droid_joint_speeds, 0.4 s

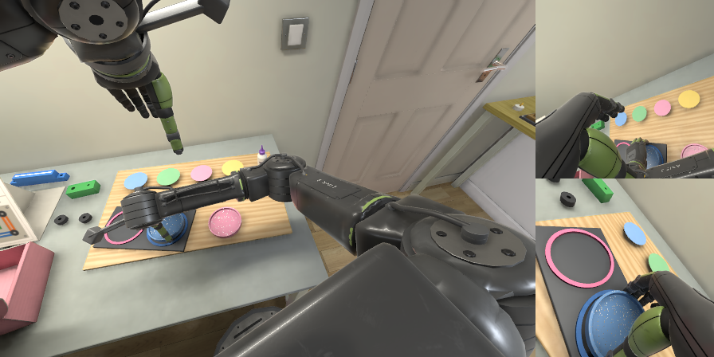R joints 62 4 -83 87 27 -86 77, 488 84 43, -3 -2 -100, 100 6 -3, 94, tips 15 -12 123, 21 97 125, 4 98 126, -12 94 122, -28 90 108. L joints 113 12 -78 102 78 -102 88, 425 -37 377, 0 0 -100, -100 0 0, 96, tips 15 12 123, 21 -106 124, 4 -106 125, -13 -107 122, -28 -104 102. Torso joints 446. Base. Camera 91 -37 590, 55 -32 -77, -50 -87 0

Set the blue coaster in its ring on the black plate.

[-0.03, -0.01, -0.02, -0.03, -0.03, 0.04, 0.00, 0.17, 0.000, 0.000, 0.000, 0.000, 0.000, 0.000, 0.000, 0.000, 0.000, 0.000, 0.000, 0.000, 0.000, 0.000, 0.000, 0.00, 0.00, 0.00, 0.00, 0.00, 0.00, 0.00, 0.00, 0.000, 0.000, 0.000, 0.000, 0.000, 0.000, 0.000, 0.000, 0.000, 0.000, 0.000, 0.000, 0.000, 0.000, 0.000, 0.000, 0.000, 0.000, 0.000]
